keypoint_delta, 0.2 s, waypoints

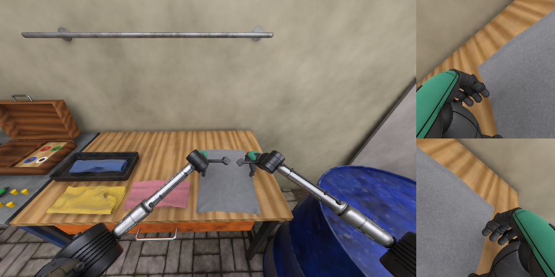R 203 532 454, 0 99 13, -1 -13 99, 60, tips 15 9 125, 21 84 125, 4 84 125, -13 84 122, -27 87 110. L -21 531 453, 0 99 11, 1 11 -99, 60, tips 15 -9 125, 21 -84 126, 4 -84 126, -13 -85 122, -27 -87 109. Base. Head 0 34. Camera 1390, 0 61 79, 100 0 0

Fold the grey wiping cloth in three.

R501504535500498493501506484t500500500i500500500m500500500r500500500l500500500 L502504536499496493499505485t500500500i500500500m500500500r500500500l500500500 B500500500
